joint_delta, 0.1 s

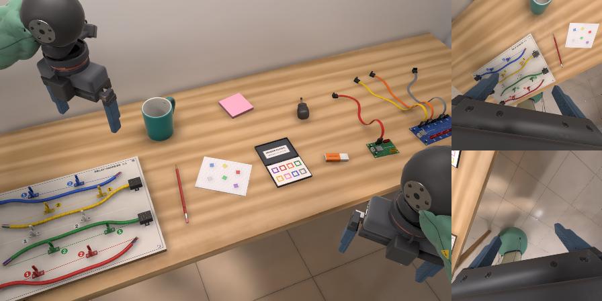R joints 78 68 -52 119 -81 115 -129, 619 -405 226, 0 0 -100, 0 -100 0, 110. L joints 90 43 -62 114 102 -115 74, 657 170 271, 0 0 -100, 0 -100 0, 110. Torso joints 518. Camera 278 -268 794, 60 24 -77, 40 -92 2

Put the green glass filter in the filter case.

R500500500499501500500500 L500500499499500500500460
